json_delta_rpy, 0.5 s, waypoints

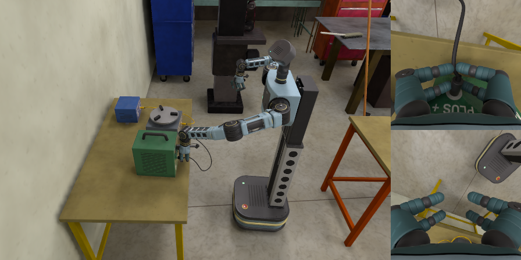R 262 -449 158, 6 4 -100, -55 84 0, 34, tips 19 -25 109, 19 25 110, -19 25 109, -19 -26 110. L 609 236 32, 9 2 -100, -22 98 0, 1, tips 19 7 109, 19 -10 106, -19 -14 108, -19 16 108. Base. Camera 430 1455 1268, 7 -78 -63, -100 -9 1

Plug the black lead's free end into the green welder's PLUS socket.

{"right": {"rotation": {"roll": 0.0, "pitch": -0.1, "yaw": 0.0}, "grip": 0.30, "thumb": {"thumb_x": 0.0, "thumb_y": 0.0, "thumb_z": -0.2}, "index": {"index_x": 0.0, "index_y": -0.1, "index_z": 0.1}, "middle": {"middle_x": 0.0, "middle_y": 0.5, "middle_z": 0.1}, "ring": {"ring_x": 0.0, "ring_y": -0.1, "ring_z": 0.1}}, "left": {"position": {"x": 1.1, "y": 0.1, "z": -0.6}, "rotation": {"roll": -0.4, "pitch": 0.0, "yaw": 0.0}, "grip": 0.34, "thumb": {"thumb_x": 0.0, "thumb_y": 21.8, "thumb_z": 2.6}, "index": {"index_x": 0.0, "index_y": -18.7, "index_z": 6.2}, "middle": {"middle_x": 0.0, "middle_y": -13.7, "middle_z": 4.3}, "ring": {"ring_x": 0.0, "ring_y": 11.7, "ring_z": 3.2}}, "base": {"forward": -0.1, "left": 0.0, "turn_left": 0.0}}
